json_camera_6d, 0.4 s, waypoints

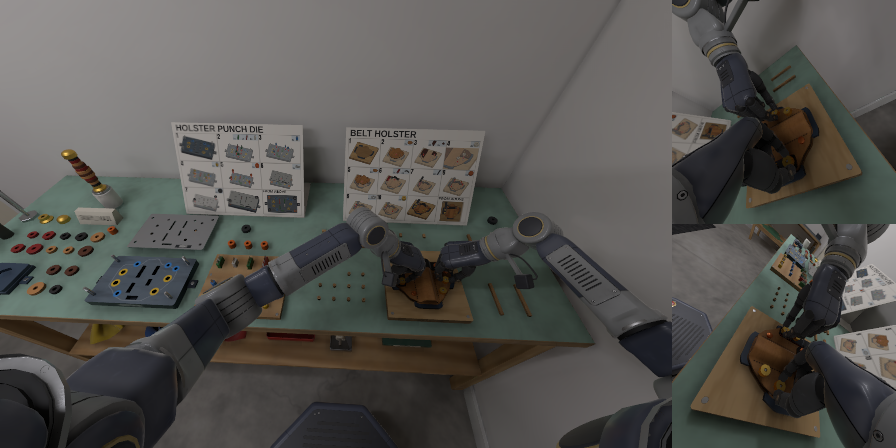R 294 146 668, 1 67 74, -97 -17 16, 4, tips 14 33 124, 16 60 125, 7 44 68, -9 40 61, -20 39 55. L 176 147 662, -1 67 74, -99 8 -8, 3, tips 16 -34 124, 16 -61 125, 7 -44 69, -10 -41 61, -21 -40 55. Base. Head 3 48. Camera 641, 0 -67 -74
{"right": {"position": [0.294, 0.146, 0.668], "rotation": [-0.236, 0.723, -0.649, -0.972, -0.171, 0.162], "gripper": 0.004, "thumb": [0.014, 0.033, 0.124], "index": [0.016, 0.060, 0.125], "middle": [0.007, 0.044, 0.068], "ring": [-0.009, 0.040, 0.061], "little": [-0.020, 0.039, 0.055]}, "left": {"position": [0.176, 0.147, 0.662], "rotation": [0.112, 0.740, -0.663, -0.994, 0.080, -0.079], "gripper": 0.003, "thumb": [0.016, -0.034, 0.124], "index": [0.016, -0.061, 0.125], "middle": [0.007, -0.044, 0.069], "ring": [-0.010, -0.041, 0.061], "little": [-0.021, -0.040, 0.055]}, "base": [0.000, 0.000, 0.000], "head": [0.052, 0.838]}

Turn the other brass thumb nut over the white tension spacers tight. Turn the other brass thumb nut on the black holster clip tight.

{"right": {"position": [0.293, 0.146, 0.668], "rotation": [-0.597, 0.595, -0.538, -0.802, -0.445, 0.398], "gripper": 0.000, "thumb": [0.018, 0.043, 0.121], "index": [0.017, 0.051, 0.121], "middle": [0.007, 0.044, 0.063], "ring": [-0.010, 0.041, 0.057], "little": [-0.021, 0.040, 0.052]}, "left": {"position": [0.176, 0.147, 0.662], "rotation": [-0.285, 0.716, -0.638, -0.959, -0.210, 0.192], "gripper": 0.000, "thumb": [0.016, -0.044, 0.120], "index": [0.017, -0.051, 0.121], "middle": [0.007, -0.044, 0.064], "ring": [-0.010, -0.042, 0.057], "little": [-0.021, -0.041, 0.052]}, "base": [0.000, 0.000, 0.000], "head": [0.054, 0.838]}
